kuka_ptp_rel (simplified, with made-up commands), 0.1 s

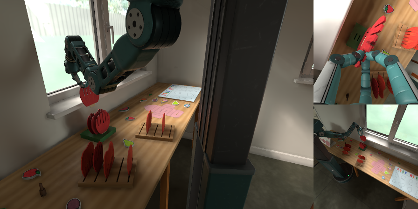R joints 43 50 77 -1 -85 150, 482 -449 1084, -16 -30 -94, -93 36 5, 0, tips 0 -11 152, 6 3 151, -6 4 150. Torso joints 735. Base. Camera 50 452 1353, 4 -92 -38, -100 -5 1

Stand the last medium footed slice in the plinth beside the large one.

PTP_REL {A1 0.05, A2 -0.89, A3 0.46, A4 0.25, A5 0.94, A6 -0.19}
GRIP(13.2)
